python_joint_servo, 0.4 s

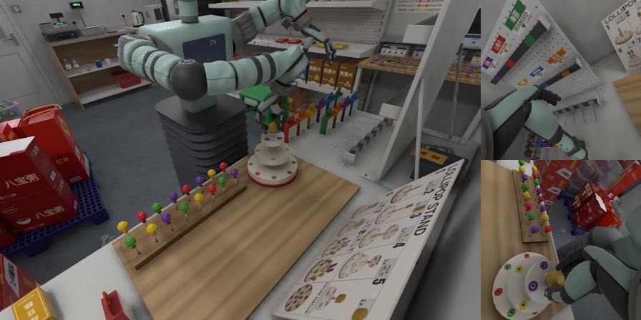R joints 88 25 -73 85 150 -132 -87, 413 -9 205, 21 15 -97, -80 -54 -25, 33, tips 13 16 104, 17 62 105, 3 62 106. L joints 111 74 -84 130 117 -115 147, 420 202 357, 0 0 -100, -87 -50 0, 81, tips 13 10 103, 18 -89 104, 3 -90 105. Torso joints 296. Base. Camera 838 -525 577, -60 52 -61, 69 72 -7
right.servo_j([1.535, 0.429, -1.274, 1.486, 2.621, -2.298, -1.511])
right.gripper.move(0.033)
right.move_thumb(0.013, 0.016, 0.104)
right.move_index(0.017, 0.062, 0.105)
right.move_middle(0.003, 0.062, 0.106)
left.servo_j([1.943, 1.286, -1.473, 2.275, 2.046, -2.006, 2.560])
left.gripper.move(0.081)
left.move_thumb(0.013, 0.010, 0.103)
left.move_index(0.018, -0.089, 0.104)
left.move_middle(0.003, -0.090, 0.105)
torso.move(0.296)
base.move(0.000, 0.000, 0.000)

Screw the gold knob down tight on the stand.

right.servo_j([1.582, 0.441, -1.332, 1.643, 2.459, -2.419, -2.236])
right.move_index(0.017, 0.061, 0.105)
left.servo_j([1.946, 1.286, -1.472, 2.274, 2.050, -2.007, 2.559])
torso.move(0.295)
